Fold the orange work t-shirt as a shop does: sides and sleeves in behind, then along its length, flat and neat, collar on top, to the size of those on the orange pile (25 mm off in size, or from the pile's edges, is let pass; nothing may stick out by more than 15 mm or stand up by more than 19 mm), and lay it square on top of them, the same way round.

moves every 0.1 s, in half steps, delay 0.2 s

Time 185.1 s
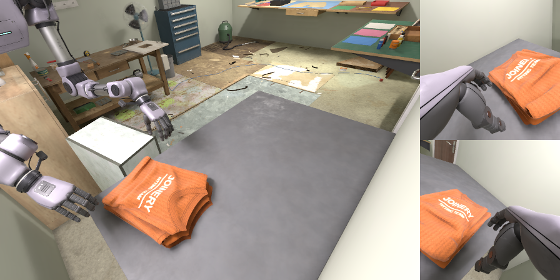C540 R388633341514598511594491467078t515500624i525593625m505594625r485593622l463589609e295590389 L432633424498598483420509559079t515500625i525407625m505407625r485406622l462408608e340591474

R516486470501504516500 L532486502513496508500
R516486470503504516500 L532488502513496508500
R511490482 L521492502508498506500
R505496494499502504500
hold
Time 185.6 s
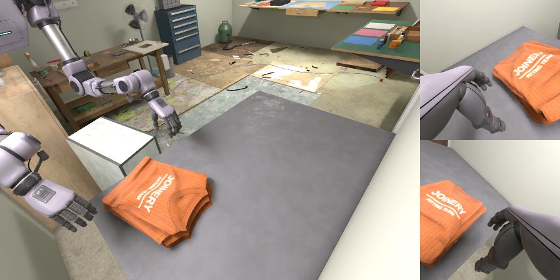C540 R392629333500599512593505463078t515500624i525593625m505594625r485593622l463589609e305587382 L441630426490599494417496556079t515500625i525406625m505407625r485406622l462408608e351588469

hold
R500500500 L501498497
hold
hold
R500502500
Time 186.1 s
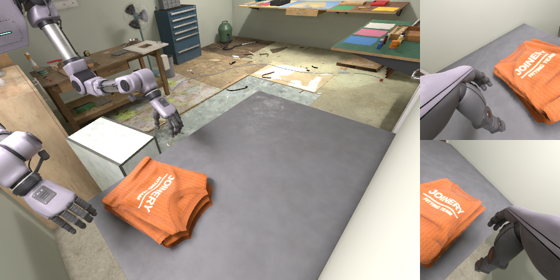C540 R392629333499599512592506462078t515500624i525593625m505594625r485593622l463589609e306587382 L441630426490599494417495556079t515500625i525406625m505407625r485406622l462408608e351588469

hold
hold
hold
B503500500
B512500500
R502498499 B525501500
